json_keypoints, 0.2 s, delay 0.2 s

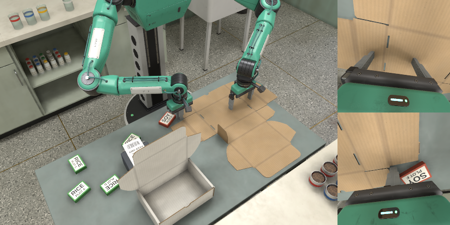R 542 -202 12, 0 1 -100, 0 -100 -1, 0. L 631 88 15, 0 0 -100, 0 -100 0, 110. Base. Camera 1301 -702 1048, -58 34 -74, 54 84 -5
{"right": {"points": [541.7, -203.2, 132.1, 541.9, -192.1, 12.2, 541.9, -212.1, 12.0]}, "left": {"points": [630.0, 88.1, 134.7, 630.6, 23.0, 14.8, 630.5, 153.0, 14.7]}, "base": [0.0, 0.0, 0.000]}

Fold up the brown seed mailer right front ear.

{"right": {"points": [543.0, -196.6, 135.1, 543.0, -184.7, 15.3, 543.0, -205.5, 15.0]}, "left": {"points": [629.8, 89.9, 120.0, 630.1, 23.9, 0.6, 630.0, 153.9, -0.5]}, "base": [-0.1, 0.2, 0.001]}
